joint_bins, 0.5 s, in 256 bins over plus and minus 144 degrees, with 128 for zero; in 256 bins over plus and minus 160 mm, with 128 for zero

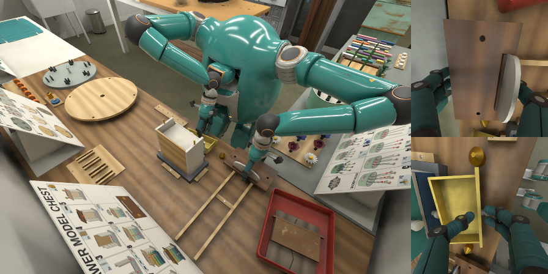R joints 118 23 -101 127 -111 68 122, 303 42 36, 31 7 -95, -93 -20 -32, 17, tips 0 -17 145, 12 16 147, -12 17 147. L joints 78 94 -82 138 -98 69 64, 304 305 31, 0 1 -100, 100 0 0, 99, tips 0 59 146, 12 -57 147, -12 -56 147. Torso joints 468. Base. Camera 728 418 668, -50 -42 -76, -66 75 1

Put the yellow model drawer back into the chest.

128 128 128 128 128 128 128 0 128 135 128 128 121 128 128 122 128 128 128 128 128 128 128 128 169 128 128 128 128 128 128 128 128 128 128 128 128 128
